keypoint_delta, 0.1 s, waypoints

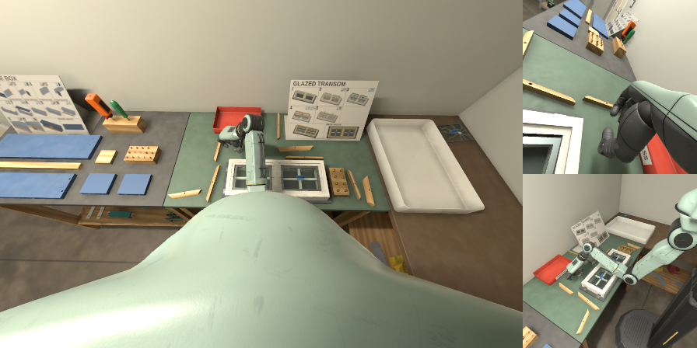R -151 721 530, -1 100 5, -89 -3 46, 15, tips 22 32 129, 23 81 131, 8 52 89, -13 48 79. Base. Head 0 62. Camera 788, 0 88 47, 100 0 0

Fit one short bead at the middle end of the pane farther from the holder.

R443510534497500501491500483t500500500i500499500m500500500r500500500 B500500500 E498500
